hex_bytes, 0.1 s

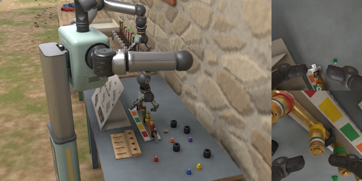R 72 891 1501, 13 97 19, -91 4 42, 32, tips 0 -26 129, 23 101 131, 0 24 130, -23 101 130. L 38 697 1937, 1 100 0, 99 -1 -15, 24, tips 0 22 129, 23 -102 129, 0 -20 130, -23 -102 129. Base. Camera 1006, 0 45 89, 100 0 0

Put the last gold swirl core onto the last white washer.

8067B87EF7FE820746BE8800800800800800800800800800800800800800800800800800800CEB800800800800800800800800800800800800800800800
